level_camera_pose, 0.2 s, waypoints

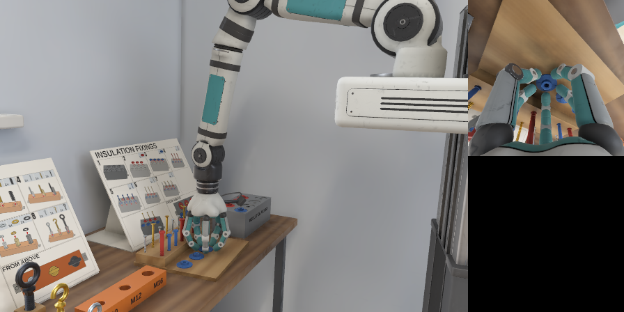R -63 408 1025, 0 100 0, -57 0 -82, 38, tips 0 -27 146, 26 -9 146, 16 22 146, -16 22 146, -25 -9 146. Base. Camera 432, 0 15 99, 100 -3 0
R484602506500600500443500418038t500500500i500500500m500500500r500500500l500500500 B500500500

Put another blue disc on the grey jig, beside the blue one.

R484603506500600500443500418030t500504500i497501500m498498500r502498500l504502500
